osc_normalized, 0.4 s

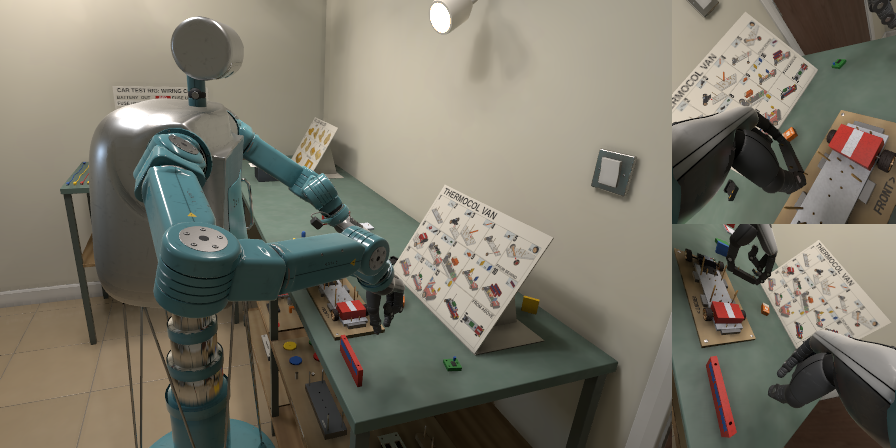R 444 -273 112, 0 0 -100, 70 72 0, 7, tips 15 31 125, 15 62 126, 6 44 74. L 426 -10 101, 0 0 -100, -100 10 0, 33, tips 15 -14 124, 15 -80 125, 6 -45 62. Base. Camera 287 -1023 600, 7 93 -35, 100 -6 4

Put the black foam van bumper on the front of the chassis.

[0.000, 0.000, 0.000, 0.000, 0.000, 0.000, 0.86, 0.000, 0.000, 0.000, 0.000, 0.000, 0.000, 0.000, 0.000, 0.000, -0.070, -0.538, -0.116, 0.000, -0.002, 0.439, 0.61, -0.001, 0.019, 0.003, -0.004, -0.020, 0.002, 0.000, 0.007, 0.024, 0.000, 0.000, 0.000]
